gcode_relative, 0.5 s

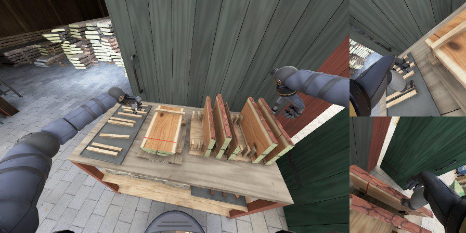R 565 -534 1092, 0 0 -100, -12 -99 0, 34, tips 15 22 124, 21 71 125, 4 72 126, -12 72 122, -27 74 109. L 695 244 984, 1 0 -100, -98 19 -1, 28, tips 15 -25 125, 24 -68 126, 6 -68 125, -10 -40 66, -21 -39 59. Base. Head 0 45. Camera 132 0 1497, 71 0 -71, 0 -100 0

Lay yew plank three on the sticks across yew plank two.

T1 G91 G1 X0.0 Y0.0 Z0.0 A0.0 B0.0 C0.0 S34.6
T2 G91 G1 X-0.9 Y105.2 Z-48.2
